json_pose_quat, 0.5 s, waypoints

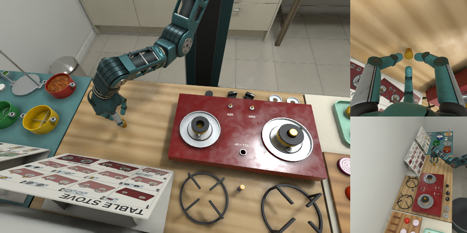R 431 -410 70, 0 1 -100, 6 100 1, 31, tips 0 -24 152, 21 12 152, -21 12 152. Base. Camera 789 -173 654, -50 -4 -87, 7 99 -8
{"arm": {"position": [0.431, -0.410, 0.070], "rotation": [0.001, 0.030, 1.000, 0.003], "gripper": 0.031, "thumb": [0.000, -0.024, 0.152], "index": [0.021, 0.012, 0.152], "middle": [-0.021, 0.012, 0.152]}, "base": [0.000, 0.000, 0.000]}

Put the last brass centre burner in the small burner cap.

{"arm": {"position": [0.432, -0.409, 0.057], "rotation": [0.001, 0.030, 1.000, -0.001]}}
